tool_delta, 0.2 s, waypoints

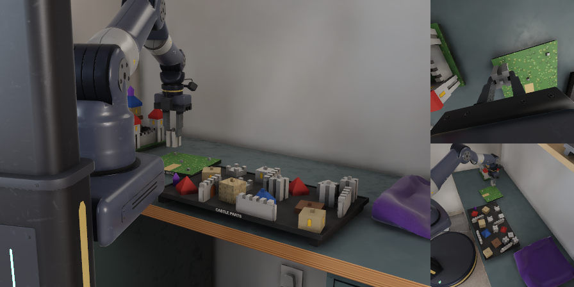R -130 378 1610, 0 100 0, 88 0 -47, 33. Base. Camera 1202, 0 25 97, 100 -1 0

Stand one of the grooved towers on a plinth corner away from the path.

R500504513500500501468 B500500500
